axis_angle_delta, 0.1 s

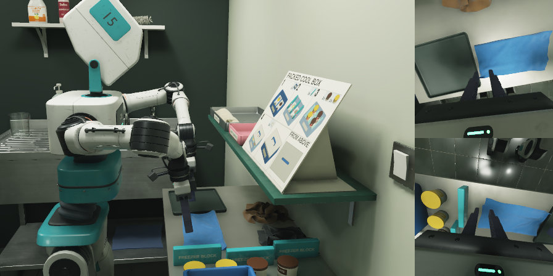R 371 -183 92, 15 1 -99, -4 100 0, 30. L 398 67 92, 9 0 -100, -2 -100 0, 30. Base. Camera 304 -1348 673, 10 97 -24, 99 -10 1

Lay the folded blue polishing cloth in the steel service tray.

right position: 0.1 1.2 -0.5; rotation: 0.02 -1.00 0.01 7.7; gripper: 3.6
left position: 1.1 -1.3 -0.5; rotation: 0.13 0.46 0.88 1.0; gripper: 3.6
base: 0.0 0.0 0.0
